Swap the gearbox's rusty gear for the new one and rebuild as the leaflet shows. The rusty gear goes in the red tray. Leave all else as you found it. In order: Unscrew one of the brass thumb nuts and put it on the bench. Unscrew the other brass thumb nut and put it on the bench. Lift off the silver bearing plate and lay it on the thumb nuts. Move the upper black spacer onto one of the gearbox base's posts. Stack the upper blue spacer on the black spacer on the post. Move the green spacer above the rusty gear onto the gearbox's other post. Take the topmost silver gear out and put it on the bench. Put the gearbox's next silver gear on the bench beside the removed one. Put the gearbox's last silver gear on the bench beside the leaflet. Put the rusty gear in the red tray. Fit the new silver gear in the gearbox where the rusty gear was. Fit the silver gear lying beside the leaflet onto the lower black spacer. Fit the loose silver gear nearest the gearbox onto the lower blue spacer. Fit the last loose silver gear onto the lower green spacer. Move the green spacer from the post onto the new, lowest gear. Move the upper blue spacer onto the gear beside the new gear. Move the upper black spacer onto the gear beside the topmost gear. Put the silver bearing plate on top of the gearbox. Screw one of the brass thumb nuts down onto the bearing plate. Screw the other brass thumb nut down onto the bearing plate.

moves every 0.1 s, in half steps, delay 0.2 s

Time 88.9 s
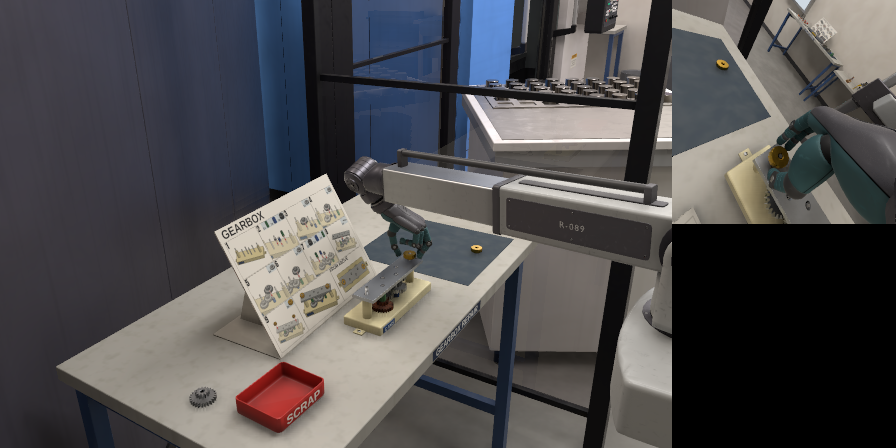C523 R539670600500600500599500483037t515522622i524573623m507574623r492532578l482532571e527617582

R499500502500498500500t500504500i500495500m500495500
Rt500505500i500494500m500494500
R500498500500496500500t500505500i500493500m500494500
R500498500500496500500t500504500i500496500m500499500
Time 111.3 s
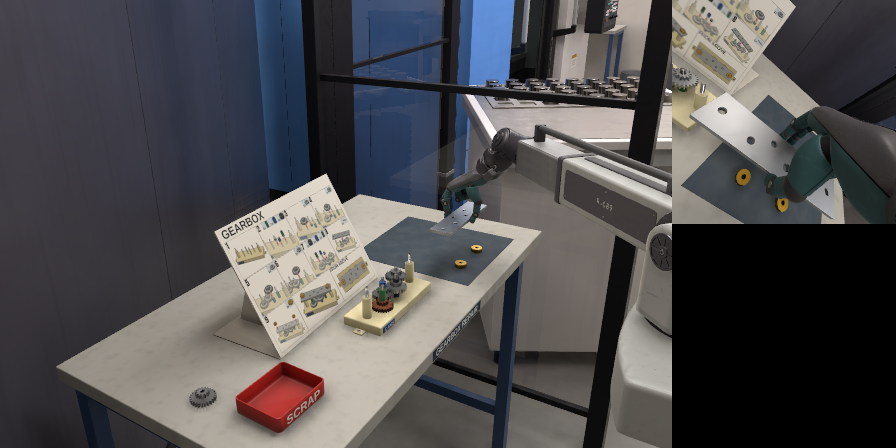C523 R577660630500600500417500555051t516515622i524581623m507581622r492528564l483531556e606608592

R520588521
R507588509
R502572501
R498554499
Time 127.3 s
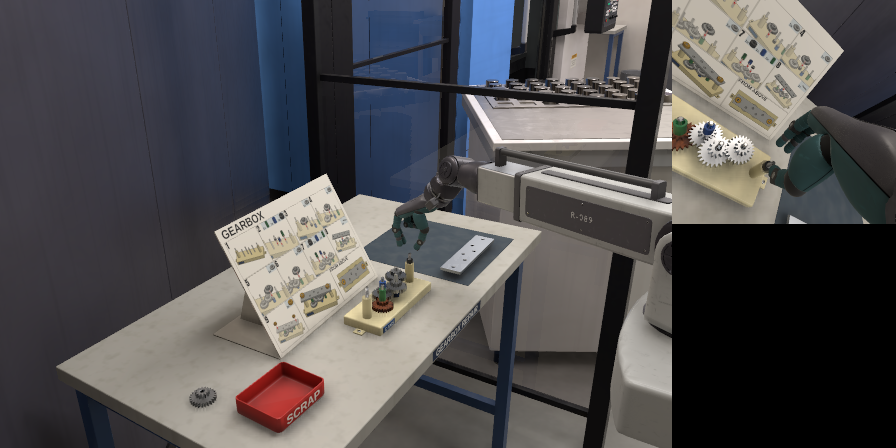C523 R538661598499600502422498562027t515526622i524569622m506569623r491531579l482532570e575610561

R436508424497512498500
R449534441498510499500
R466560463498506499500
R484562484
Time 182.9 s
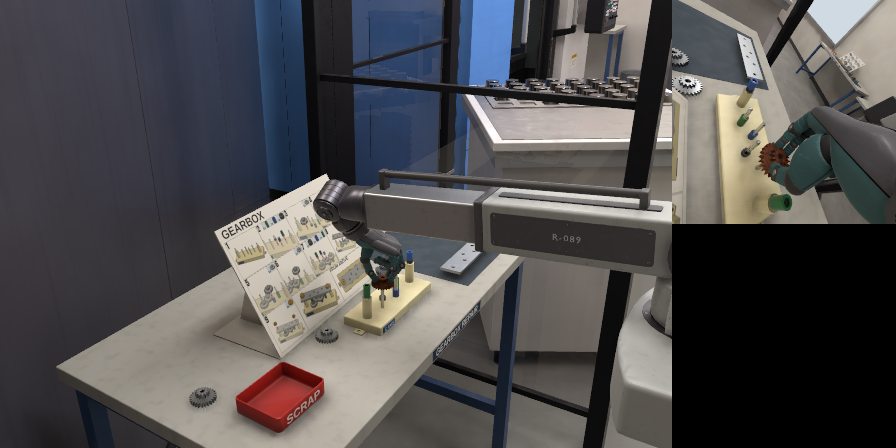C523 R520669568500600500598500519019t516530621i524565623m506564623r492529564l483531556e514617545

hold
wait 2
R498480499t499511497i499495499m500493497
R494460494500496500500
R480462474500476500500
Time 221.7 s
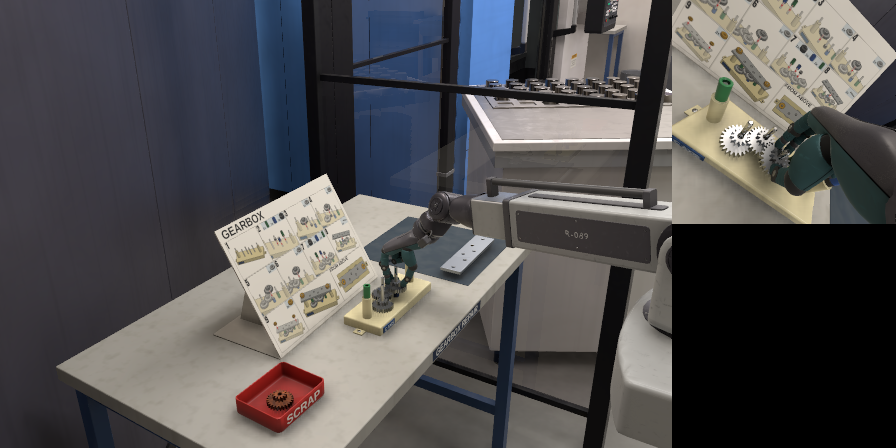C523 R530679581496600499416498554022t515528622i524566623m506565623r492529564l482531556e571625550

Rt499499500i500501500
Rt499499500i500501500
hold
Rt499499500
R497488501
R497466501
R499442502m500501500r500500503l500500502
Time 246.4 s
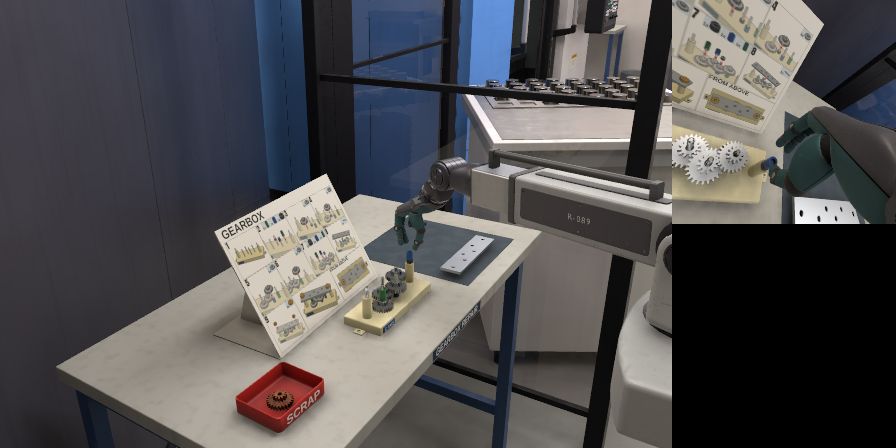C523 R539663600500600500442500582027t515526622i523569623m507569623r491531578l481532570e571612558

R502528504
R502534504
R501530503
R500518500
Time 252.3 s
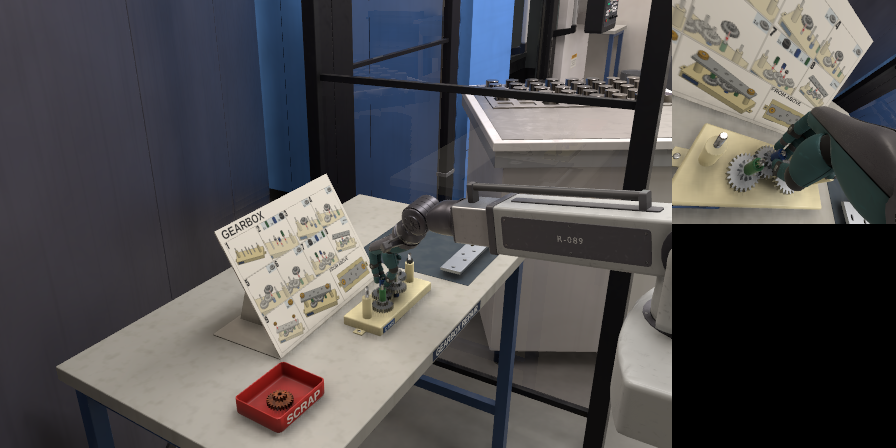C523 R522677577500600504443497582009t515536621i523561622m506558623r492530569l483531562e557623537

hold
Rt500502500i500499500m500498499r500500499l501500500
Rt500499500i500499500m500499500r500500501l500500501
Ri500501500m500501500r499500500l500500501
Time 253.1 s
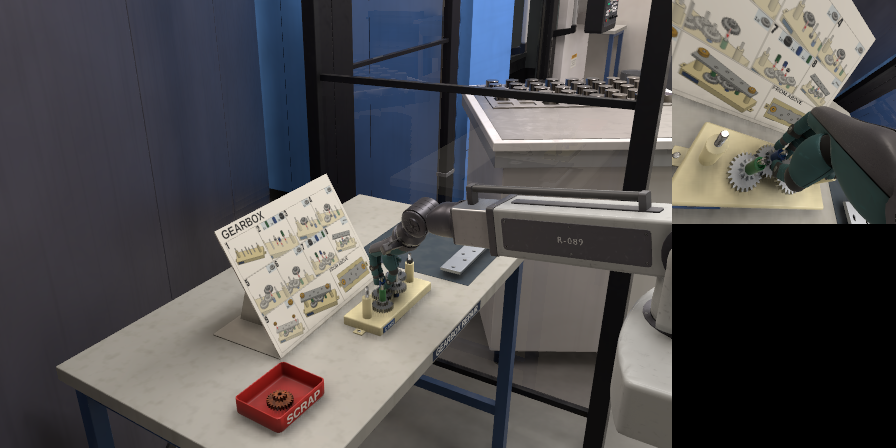C523 R522678577500600504443497582011t515534622i524562622m506559623r491530570l482531562e557624537

Rt500493500i500507500m500509500r500501503l500500502
Rl499501504
Rr499501503l499502505
Ri500500501r499501503
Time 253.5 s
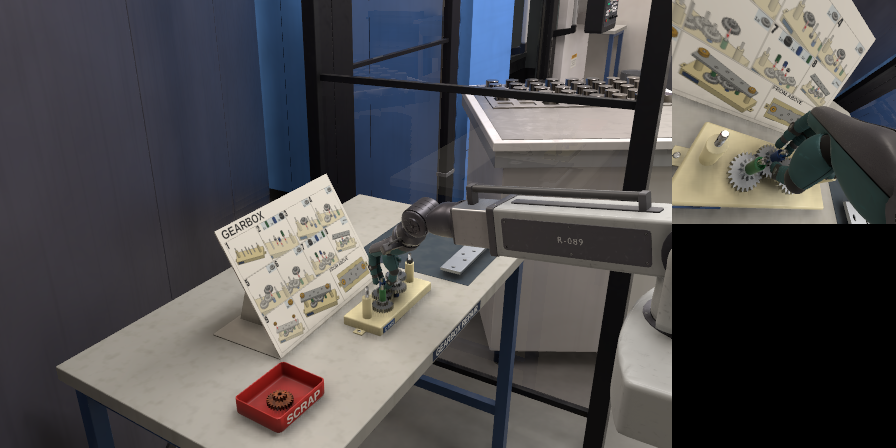C523 R522678577500600503443497582021t515530622i524567623m506565623r492530570l483531562e557624537

Rr500501503
Ri500499500l501500502
Rr500500502
R500488500r500500503l501500503
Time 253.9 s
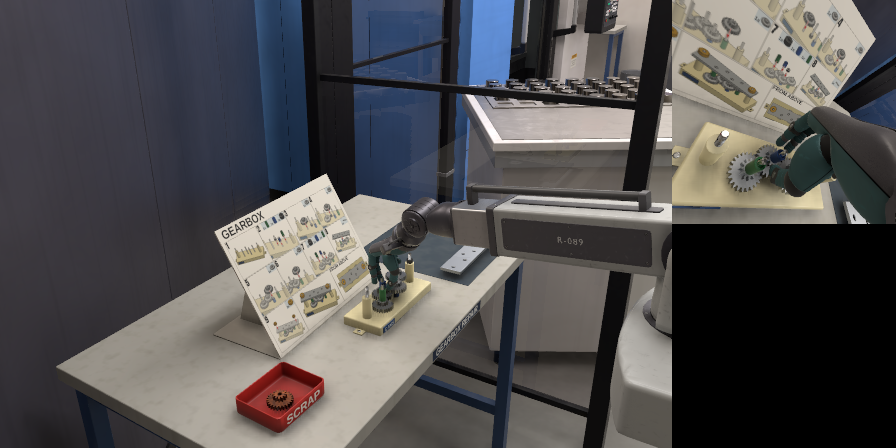C523 R522678577500600503443497582027t515527621i524570623m506569623r491531575l481533567e557624537

R500468500r500500501l500500503
R501444503r500500501l500500502
R501426503
R511424516l500500501
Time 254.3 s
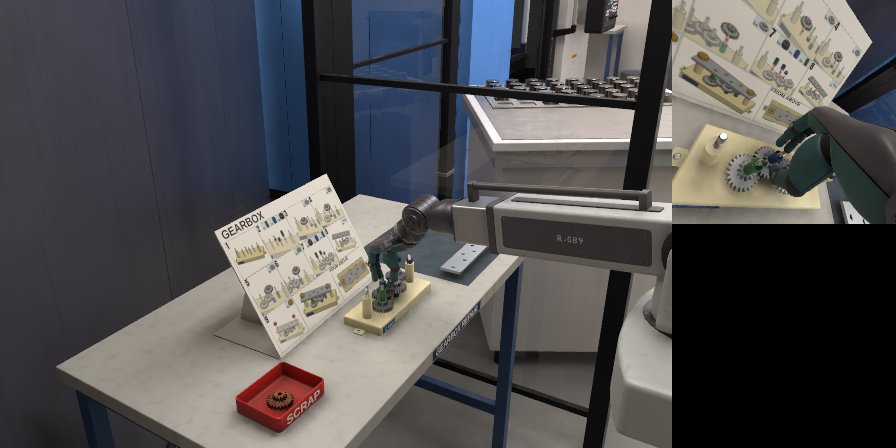C523 R522675577500600504443497582027t515527621i524569623m506569623r492532578l482532569e557621537

R529438541
R547462565497500501500
R558484579496500500500
R559506580496500500500
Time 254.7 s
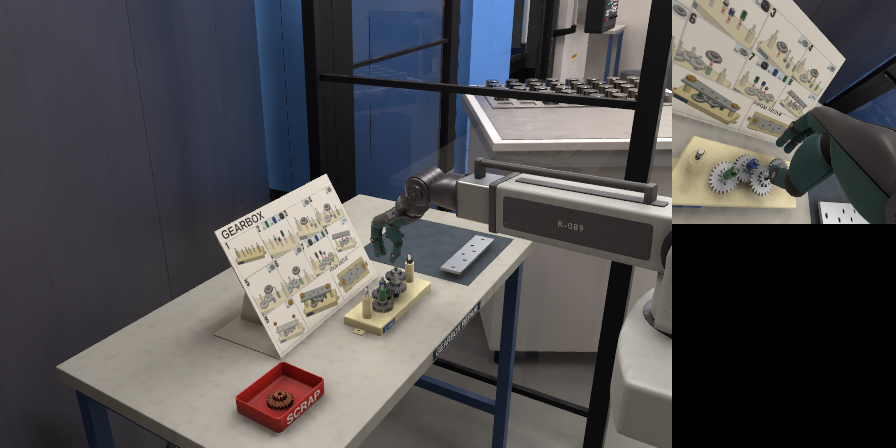C523 R525660581500600504443497582027t515527621i524569623m506569623r491532578l482532570e560609540

R555526572497500501500
R539538551
R520544526500500500500
R505538508
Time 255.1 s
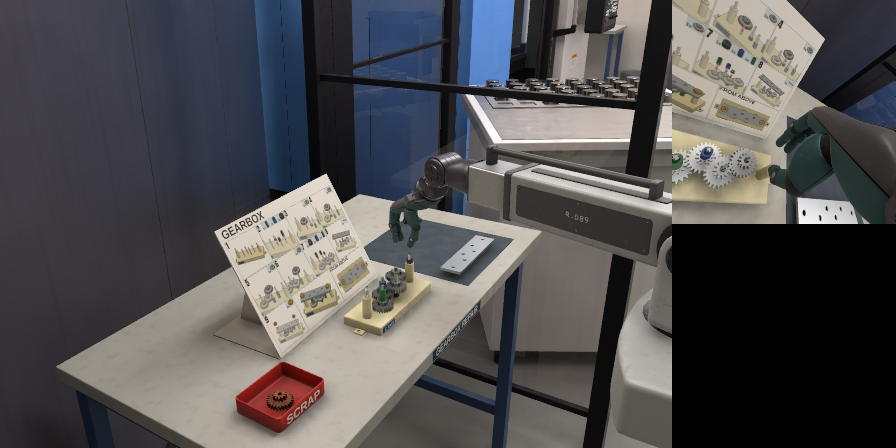C523 R537660596500600500443500582027t515527621i524569623m506569623r491532578l482532570e570609555

hold
hold
hold
hold
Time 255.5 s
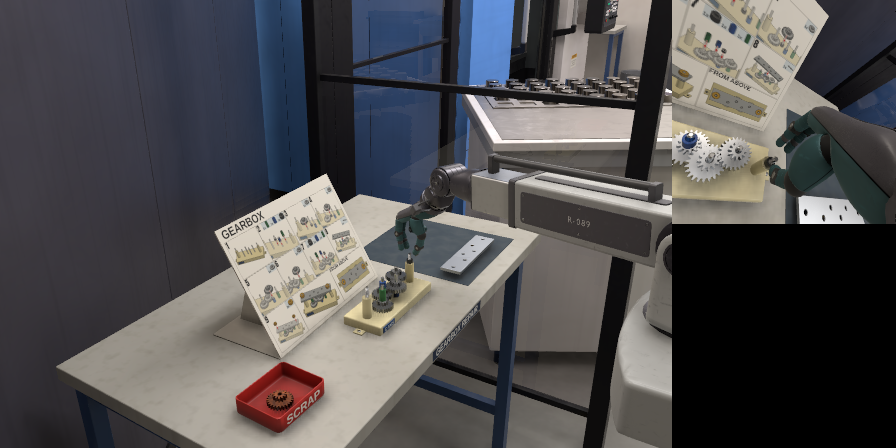C523 R539667600500600500443500582027t515527621i524569623m506569623r491532578l482532570e572615558

hold
R497502501
hold
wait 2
R502514501
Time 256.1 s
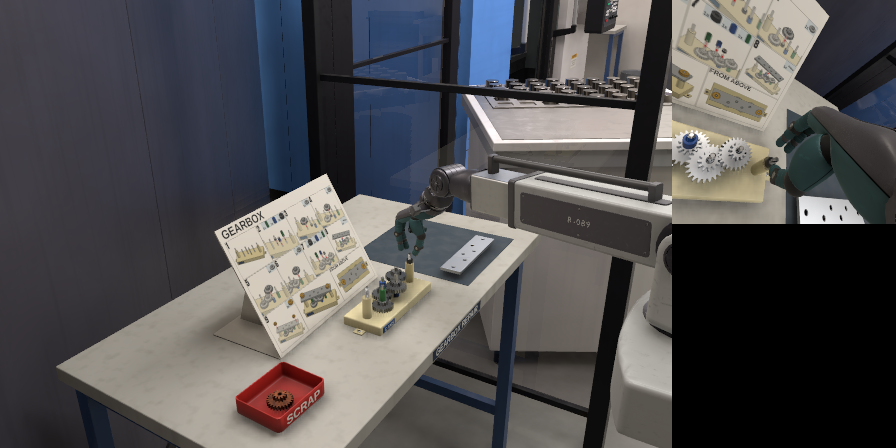C523 R539667599500600500443500582027t515527621i524569623m506569623r491532578l482532570e571615558

R503530502
R501534503
R499530502
R499518502
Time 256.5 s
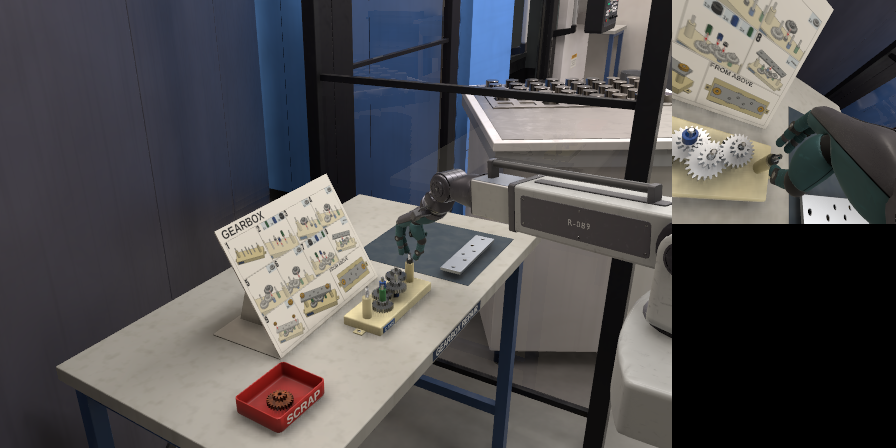C523 R540671600500600500443500582027t515527621i524569623m506569623r491532578l482532570e572617558

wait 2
R500500500
Rt500501500i500499500m500498499
Rt500504500i500496500m500494499
Rt500507501i500492500m500495500
Rt500503500i500496500m500496500
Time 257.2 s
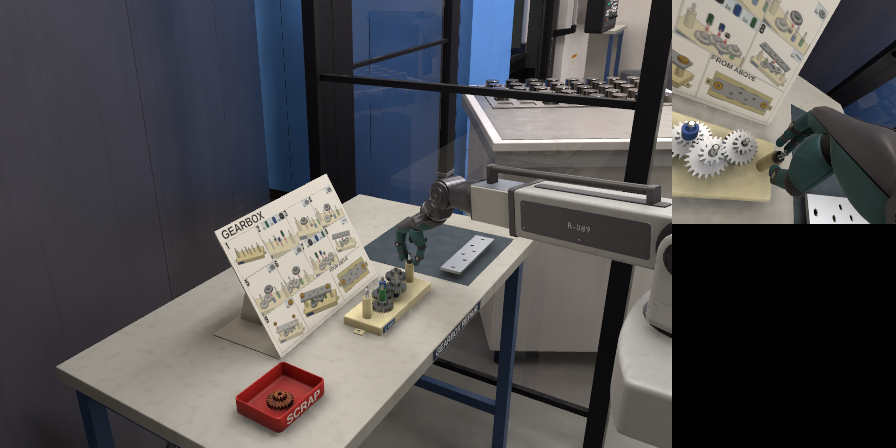C523 R540674600500600500443500582027t515527621i524569623m506569623r491532578l482532570e572621558

Rt500504500i500495499m500496500
Rt500504500i500496499m500496500
Rt500503499i500498500m500499500r500499499l501500500
Rt499500500i500502500
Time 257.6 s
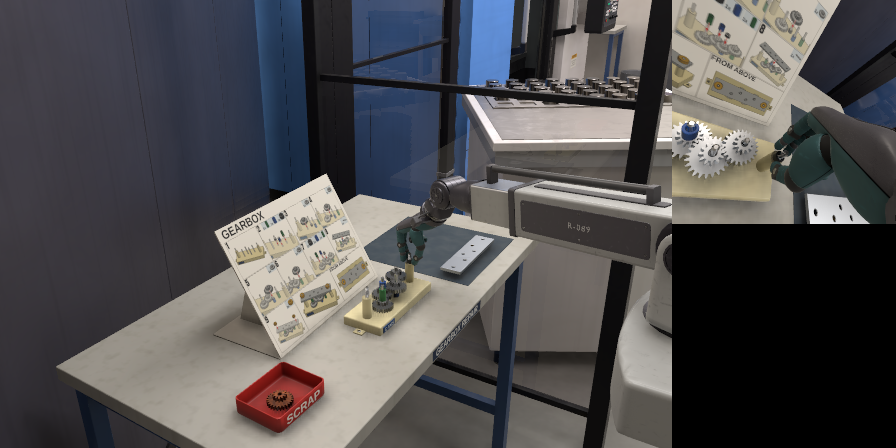C523 R540674600500600500443500582016t515532622i524563623m506563623r491532578l482532570e572621558

Rt500501500m500499500
Rt501504499i500501500r500499497l501500498
Rt501505499i500499500m500497500r500499496l501500497
Rr500499496l501499497
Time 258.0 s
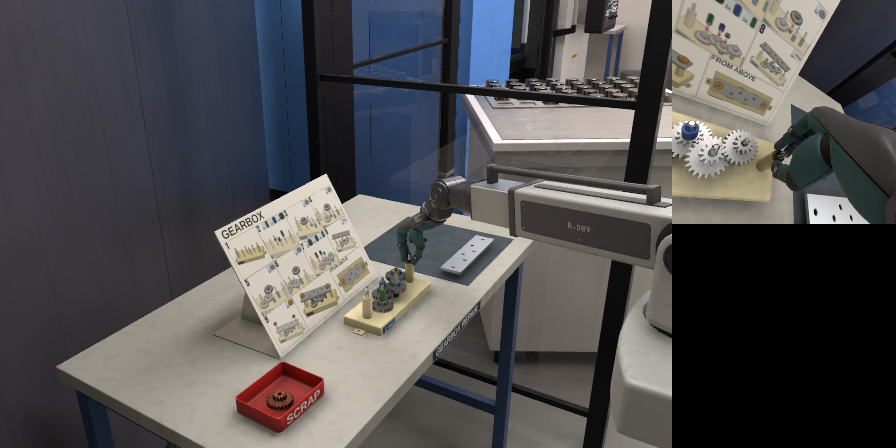C523 R540674600500600500443500582013t515534622i524562623m506561623r492531578l482532570e572620558

Rm500498499r500499496l501500497
Rt500504499i500499500m500498499r500499496l501500497
Rt500505499i500498500
Rr500500497
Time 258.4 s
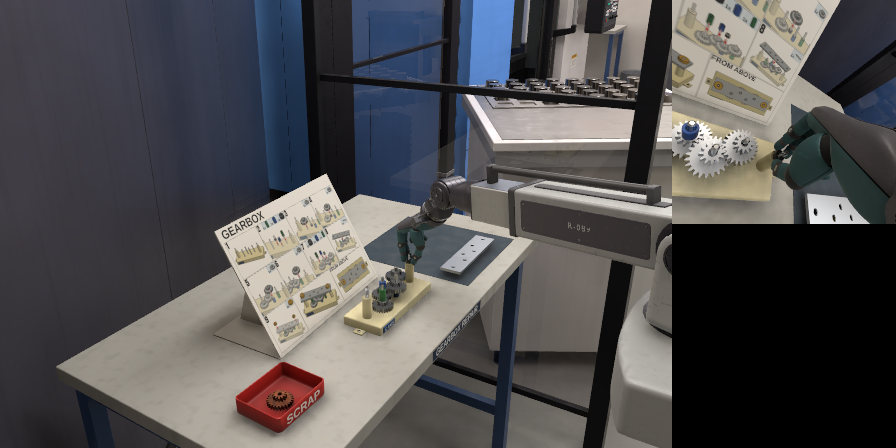C523 R540674600500600500443500582010t515535622i524562623m506559623r492530574l483531566e572621558

hold
hold
hold
R499498502
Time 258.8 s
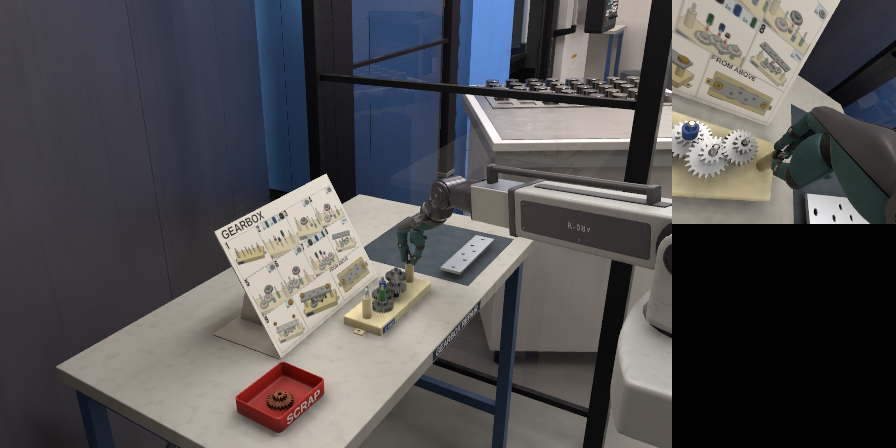C523 R540674600500600500443500582010t515535622i524561623m506559622r492530571l483531564e572620558

R499484502
R498466499500498500500
R492452490500492500500
R483450474498482499500t501506498r500500498l501500500
R470464449498464499500i499499500m500497499
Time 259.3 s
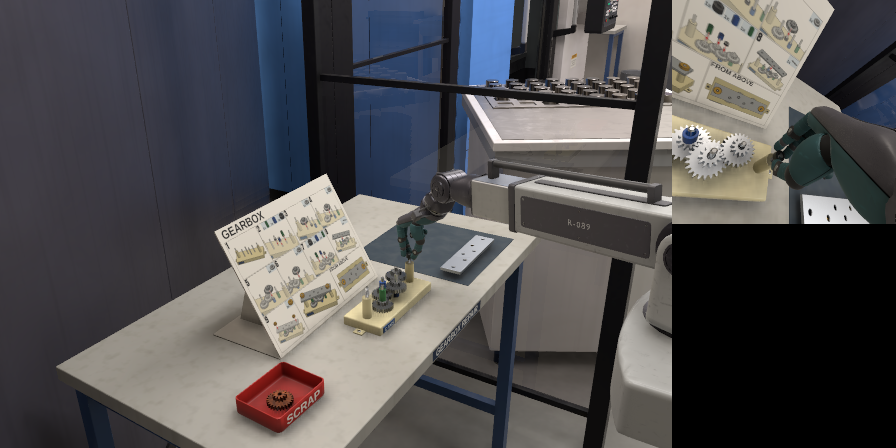C523 R540669599500600500442500581010t515536622i524561623m506559623r492530571l483531564e572617558

R461486430500450500500r500500497l501500499
R460504427500446500500i499498500
R464516436499452502500r499500497
R477530461499472502500l501500499
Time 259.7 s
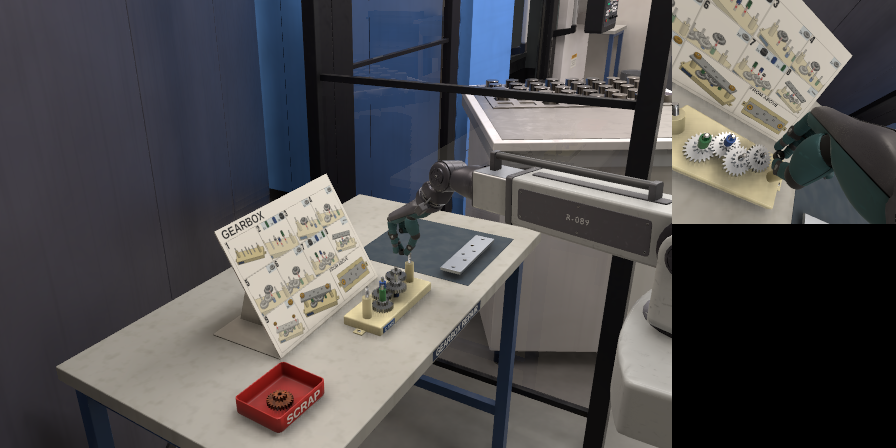C523 R533663588501600501422500562009t515536622i523562623m506559623r492530570l483531562e571611553

R492536486497490501500
R498526499
hold
hold
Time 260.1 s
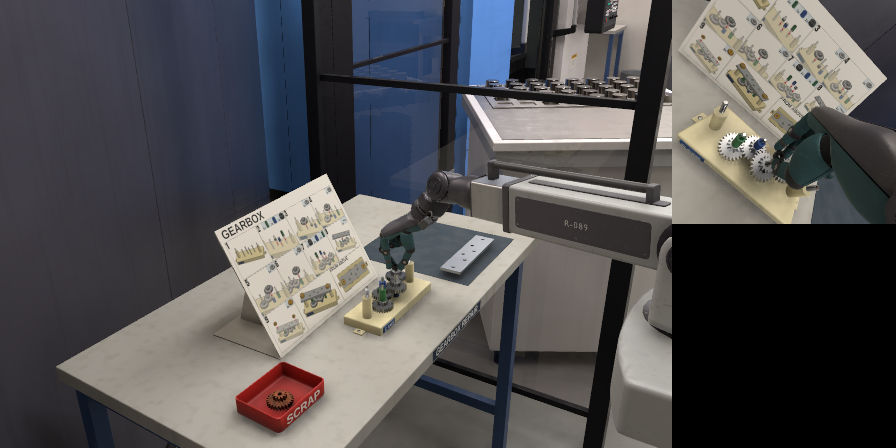C523 R529669581500600500412500548009t515536622i523562623m506559623r492529569l483531561e570615550

hold
R502506504502500504500
R505510503503500507500
R505512503503500507500
R503514502
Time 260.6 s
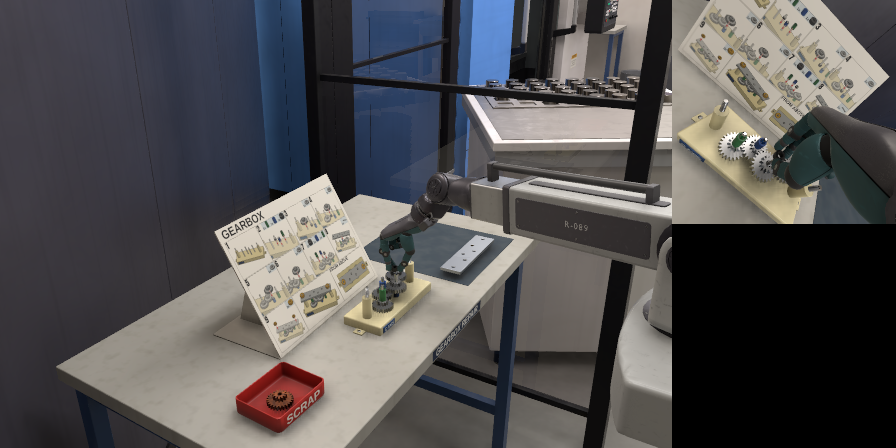C523 R529670581499600500412499548009t515536622i523562623m506559623r492529569l483531561e570617551

R501516503501500503500
R499516502
R499520502
R499524502t500504499i500499500r500500499l501500501
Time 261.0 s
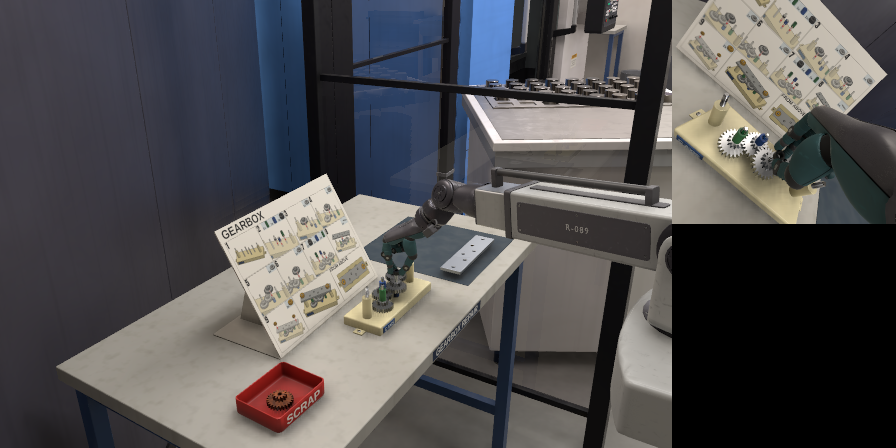C523 R530673581496600502412495548009t515536622i523562623m506559623r492529569l483531561e572620550

R499518502l501500502
Rr500500501
Rm500498499
hold
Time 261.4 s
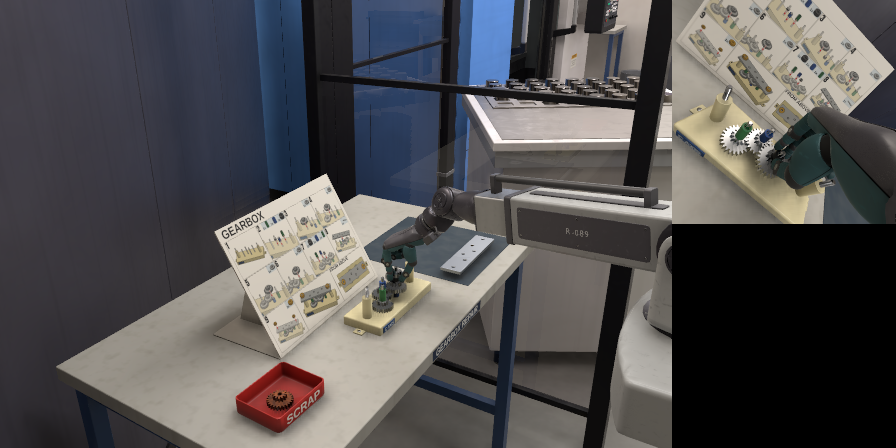C523 R530677581495600502412495547009t515536622i524562623m506559623r492529569l483531561e572623550

Rt500503499m500499500l500500501
Rt500501500
Rt500499500i500501500m500501500l500500499
hold
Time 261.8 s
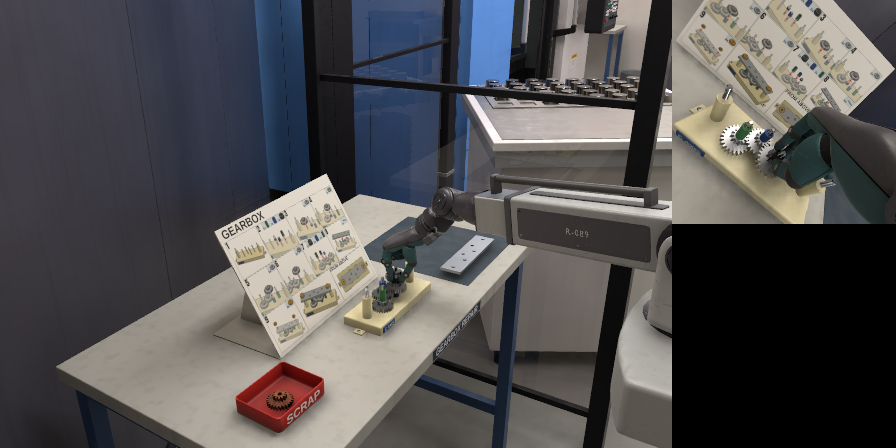C523 R530677581495600502412495548010t515536622i524562623m506559623r492529570l483531562e572623550

Rt500499500
Rt500499500i500502500m500501500
Rt500497500i500504500m500503500
Rt500493500i500507500m500507500r500500502l500501502
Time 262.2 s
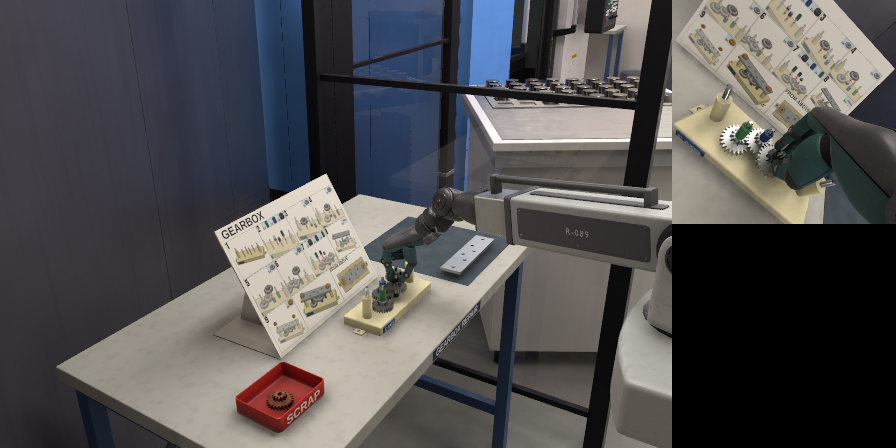C523 R530677581495600502412495548012t515534622i524563623m506560623r492529570l482531561e572623550

Rt500490500i500509500m500510500r500501503l500501506
Rt500489500i500510500m500511500r500500505
Rt500488500i500510500m500511500r500500504l500500503
Rt500488500i500511500m500511500r499501503l500501502
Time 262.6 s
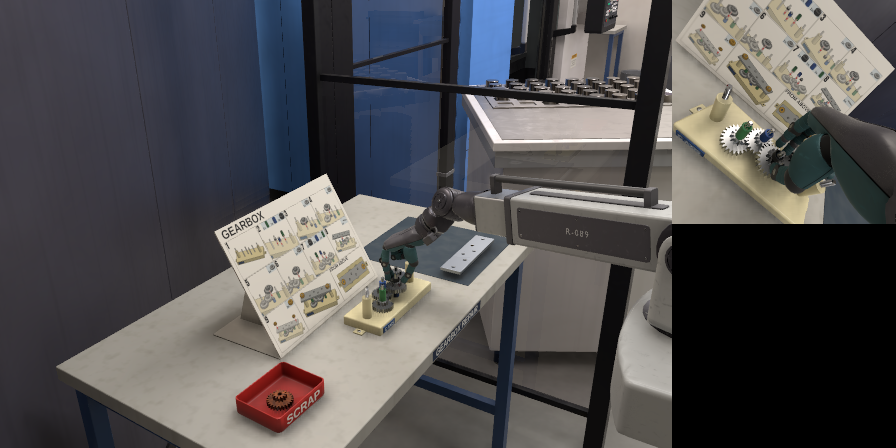C523 R530677581495600502412495548025t515528622i524569623m506567623r492530572l482531563e572623550

Rt500488500i500511500m500511500r499501502l500501502
Rt500489500i500511500m500511500r500501502l500501504
Rt500491500i500508500m500509500
Rm500506500l500500502
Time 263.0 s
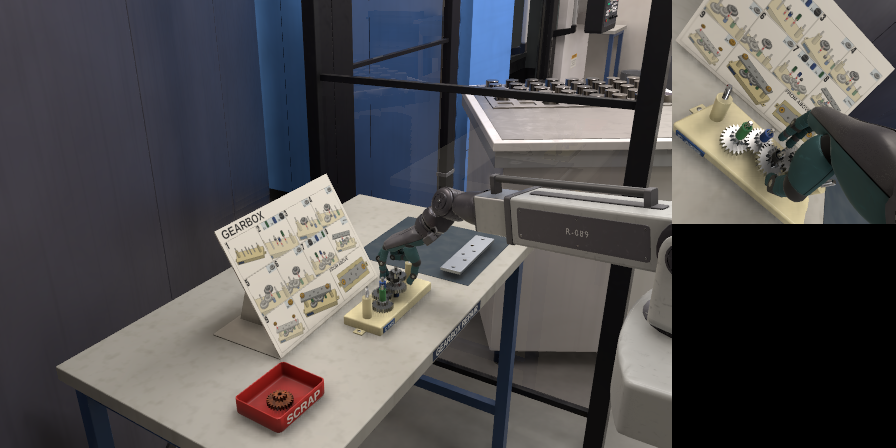C523 R530677581495600502412495548053t515514622i524583623m506581623r491531576l482532567e572623550

Ri500501500l500500501
hold
hold
hold
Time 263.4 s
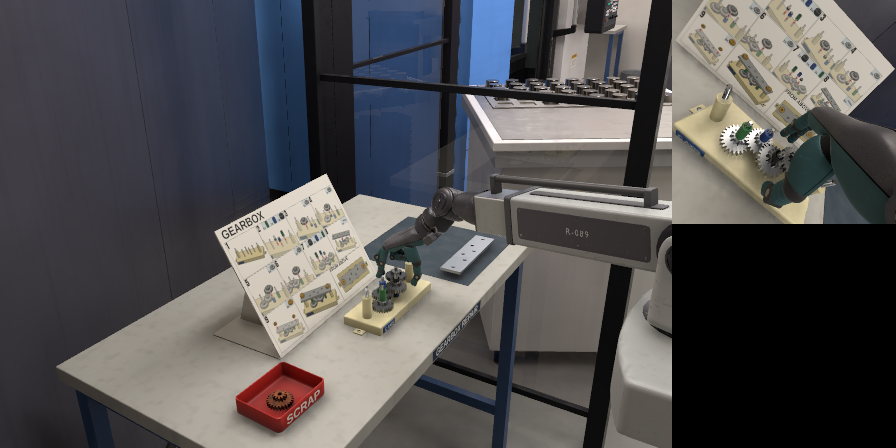C523 R530677581495600502412495548070t515505622i524590623m506590623r492531578l482532570e572623550

R500494500
R500476500
R499454502
R501432505
R509424512
R532438536
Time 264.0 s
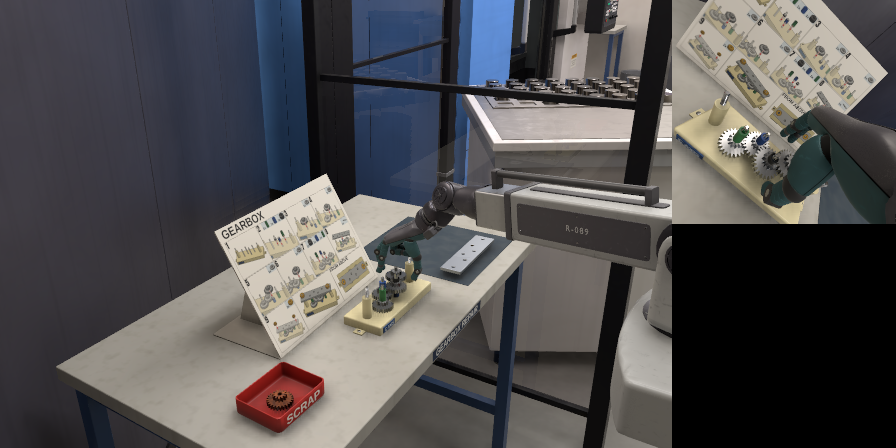C523 R530672581495600502412495548070t515505622i524590623m506590623r492531578l482532570e572619550

R556464559499502497500
R570486574499504497500
R574496579498506499500
R574500582499504497500
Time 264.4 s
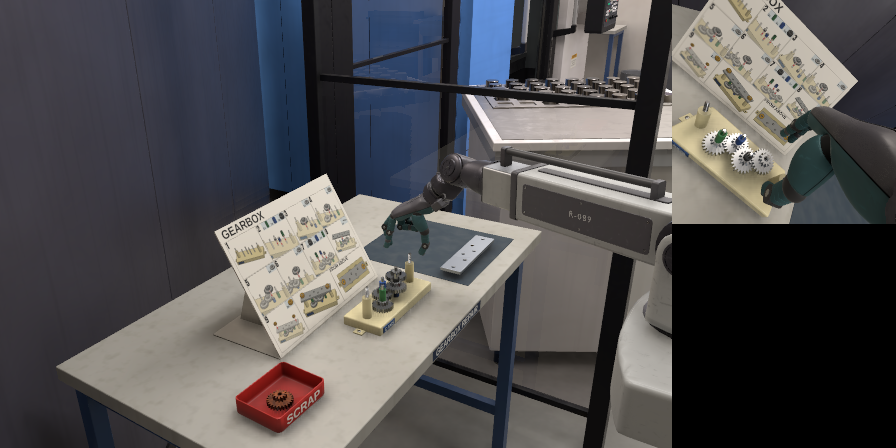C523 R537659588496600502412496548070t515505622i524590623m506590623r492531578l482532570e577609556

R574500582499504497500
R575500580499504497500
R575500580499504497500
R574502579499504497500
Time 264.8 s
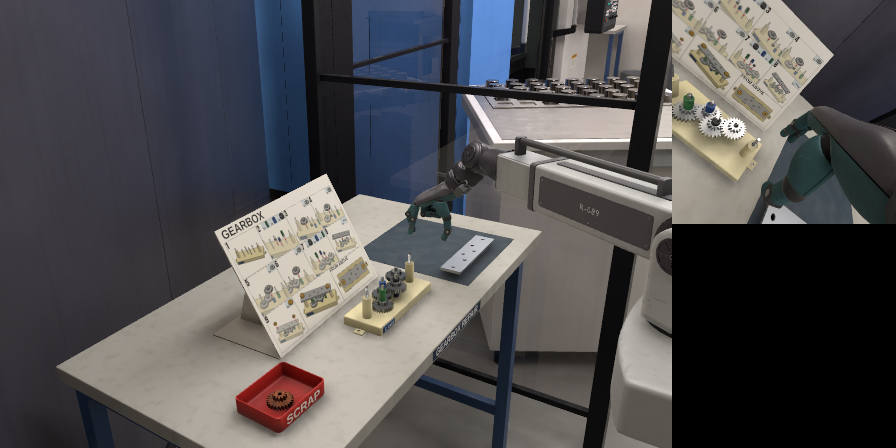C523 R553658605497600501414497551070t515505622i524590623m506590623r492531578l482532570e589608570

R574502579500504496500
R573508576502504497500
R570518574501504498500
R560542564499504497500
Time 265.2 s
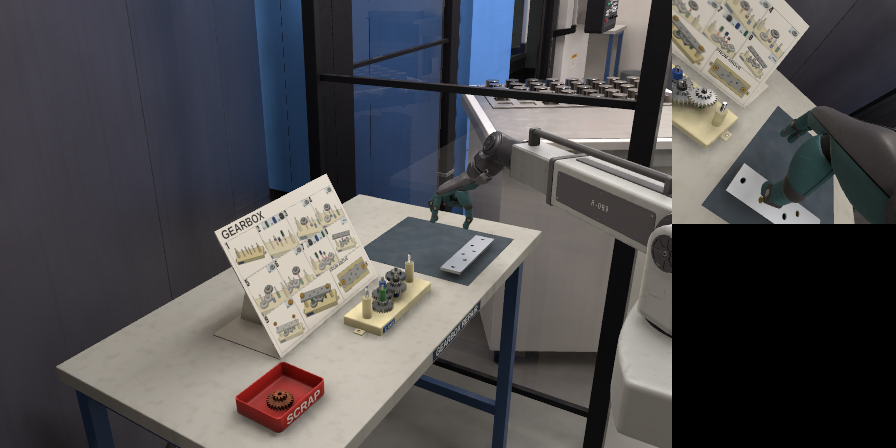C523 R569658621498600500415499553070t515505622i524590623m506590623r492531578l482532570e601608586

R546564551499504497500
R528580531
R513584517
R503572507
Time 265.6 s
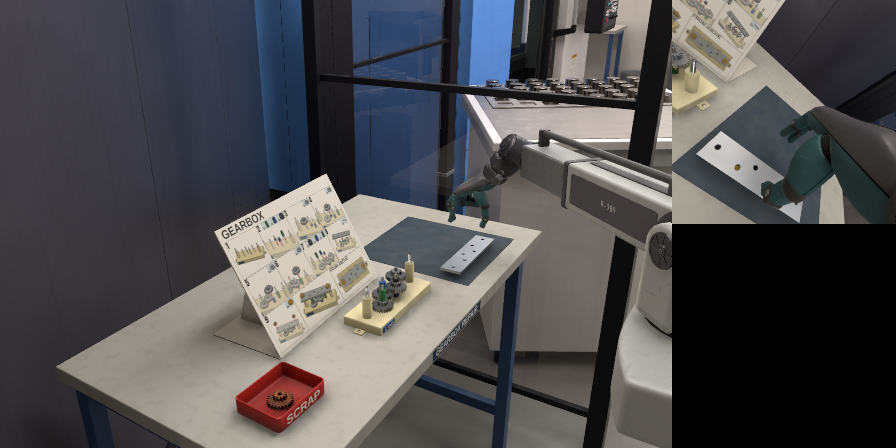C523 R582667635500600499417500555070t515505622i524590623m506590623r492531578l482532570e611615599

R502554501
R498530499
hold
hold
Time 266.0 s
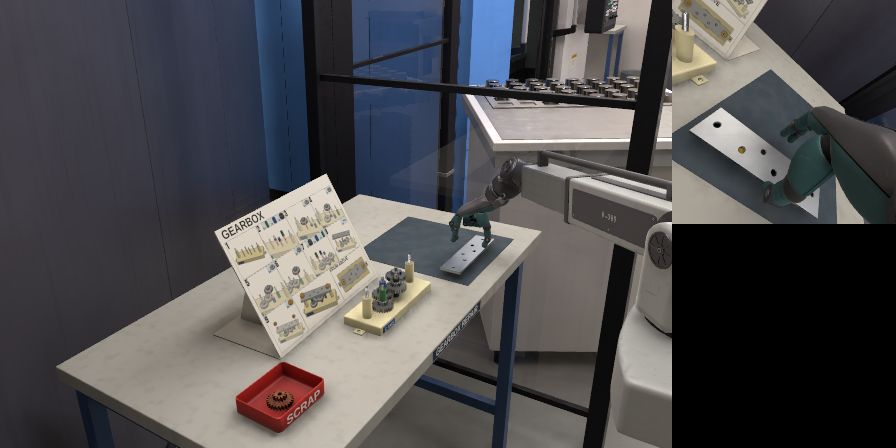C523 R584682637500600500417500556070t515505622i524590623m506590623r492531578l482532570e613628601

hold
hold
R497514501
R497526501
R499532502
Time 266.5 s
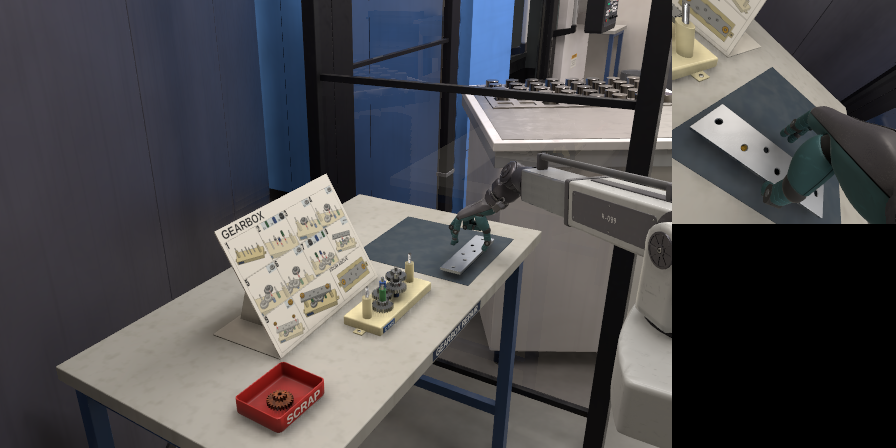C523 R584683637500600500417500556070t515505622i524590623m506590623r492531578l482532570e613629601

R499528502500502500500
R497516501
hold
R498500499
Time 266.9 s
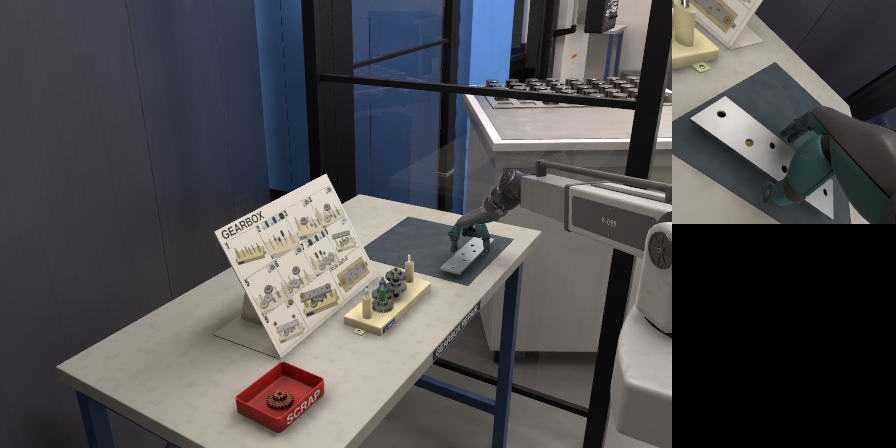C523 R584689637500600500417500556070t515505622i524590623m506590623r492531578l482532570e613634601

hold
Rt500503500i500499500m500498500
Rt500507499i500495500m500495500
Rt500510499i500492500m500492500
Rt500509500i500494500m500490500
Rt500506500i500494500m500495500
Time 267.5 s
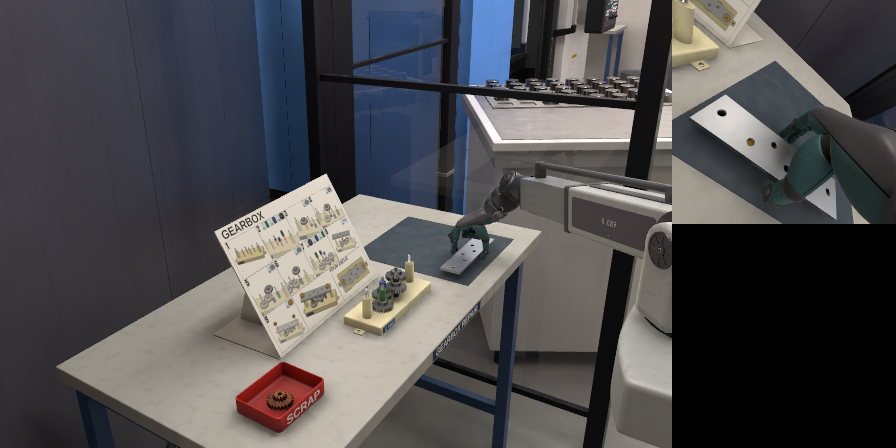C523 R584690637500600500417500556065t515508622i524588623m506588623r492531578l482532570e613634601

Rt500494500i500494500m500495500
Rt500502499m500496499r500500499l501500499
Rt501513498i499492500m500492498r500499496l501499496
Rt501522497i499490500m500490498l502499496
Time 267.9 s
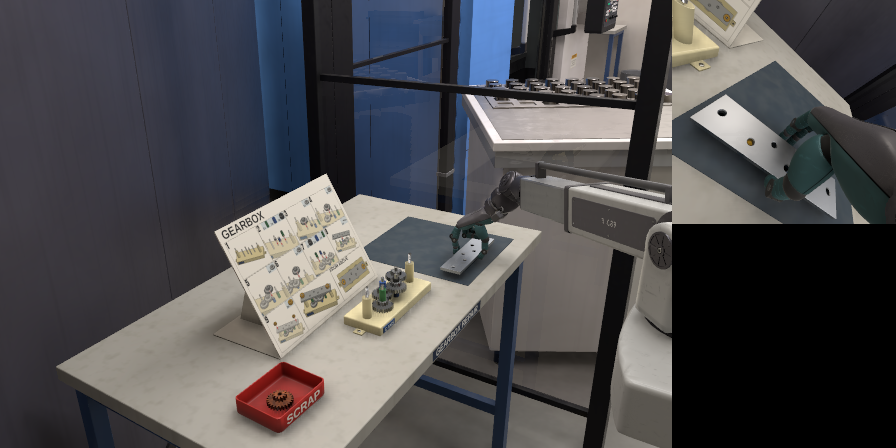C523 R584690637500600500417500556054t515513622i524581623m506582623r492531578l482532570e613634601

Rr500499496l502499496
Rt501523495i499486498m499487497r500499496l502500496
Ri499486498r500499496l501499496
Rr500499496l501499496
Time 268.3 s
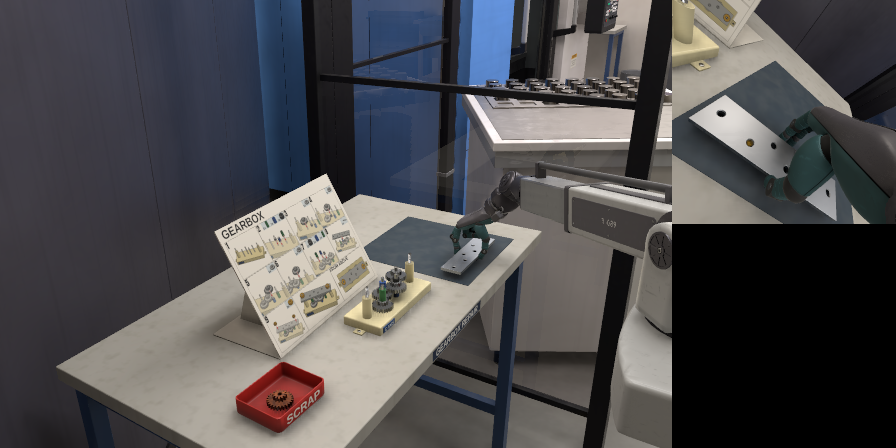C523 R584690637500600500417500556051t515513622i524579623m507579623r492530575l483531566e613634601

Rm500487497r500499496l500499496
Rr500499496
Rr500499496l500500498
Rr500499496l500501498
hold
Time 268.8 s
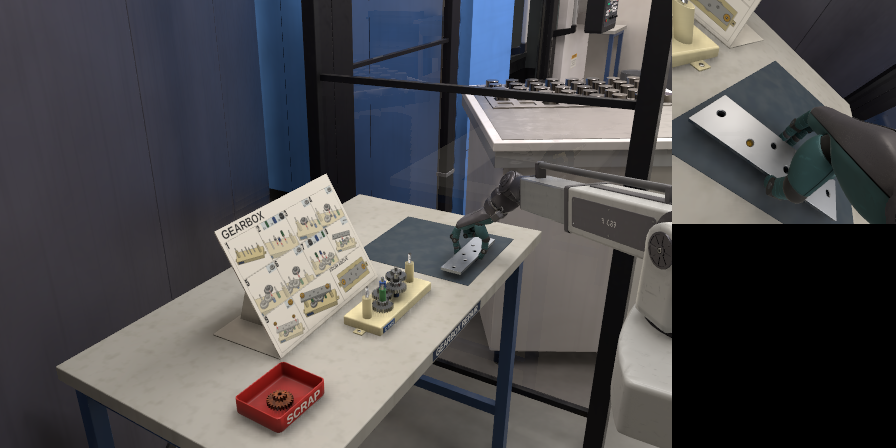C523 R584690637500600500417500556050t515513622i524578623m506579623r492528569l483530559e613634601

hold
R499478502r500501498
R497454501
R498428499
R498412496r499501498
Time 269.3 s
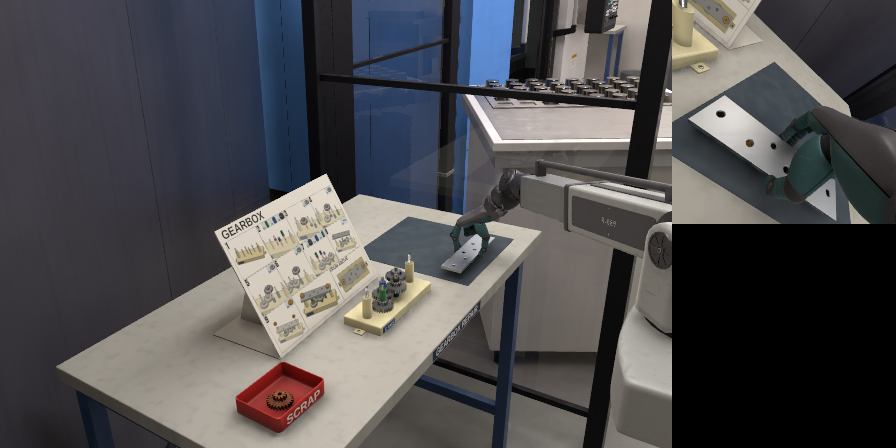C523 R584687637500600500417500556051t515513622i524578623m506579623r492528565l483531557e613633601

R489404491
R477410479
R460424462
R444442445
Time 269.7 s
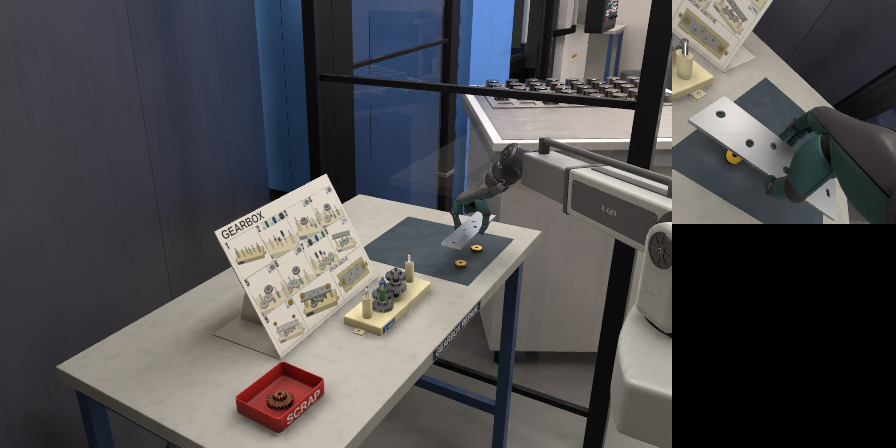C523 R583669636500600500417500556051t515513622i524578623m506579623r492529565l483531557e612618599

R431466433
R423486426
R420496424
R418498423
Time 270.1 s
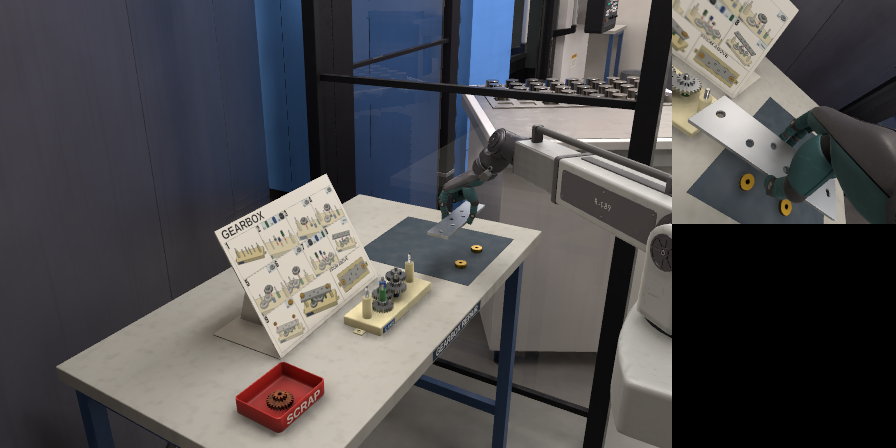C523 R571658624500600500417500556051t515513622i524578623m506579623r492529565l483531557e603608589

R420498424
R421500422
R421500422
R421498422
